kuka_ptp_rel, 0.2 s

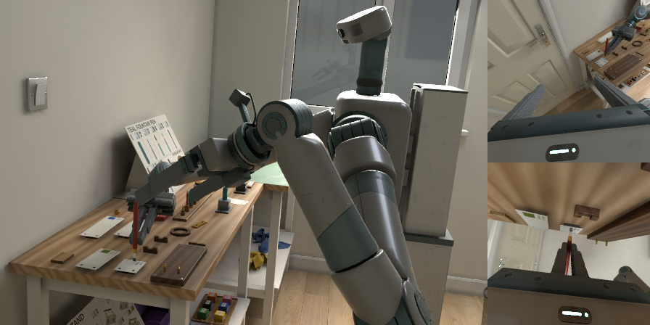R joints 62 20 -77 87 -70 40 126, 599 168 847, -7 90 -43, -100 -8 0, 11. L joints -22 58 75 132 -83 91 -11, 392 522 1087, 76 -26 -59, -43 -89 -15, 128. Torso joints 642. Base. Camera 113 1365 1349, 18 -96 -22, -98 -19 7

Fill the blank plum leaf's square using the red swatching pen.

R: GRIP(0.0)
